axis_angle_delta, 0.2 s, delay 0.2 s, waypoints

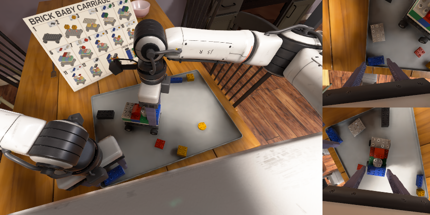R 399 -60 861, -1 0 -100, 92 -39 -1, 76. L 249 112 811, 0 0 -100, 33 -94 0, 76. Base. Head -14 57. Camera 138 -17 1290, 53 -13 -84, -24 -97 0

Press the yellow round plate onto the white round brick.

right position: -0.5 -1.4 4.2; rotation: 0.06 -0.99 0.08 0.6
left position: -0.1 0.0 0.0
base: 0.0 0.0 0.0
